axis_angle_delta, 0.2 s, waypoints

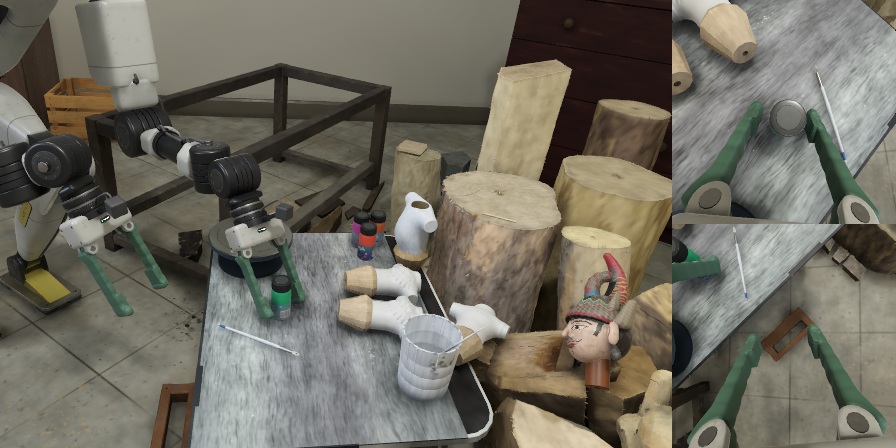R 629 10 80, 47 15 -87, 19 -98 -7, 66. L 778 201 31, 58 -9 -81, -16 -99 0, 60. Camera 1297 -396 646, -50 72 -49, 79 60 8

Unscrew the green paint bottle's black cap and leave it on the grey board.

right position: 0.1 -0.1 0.0; rotation: 0.68 -0.68 0.28 0.2
left position: 0.0 0.0 3.0; rotation: 0.15 0.99 -0.03 8.4
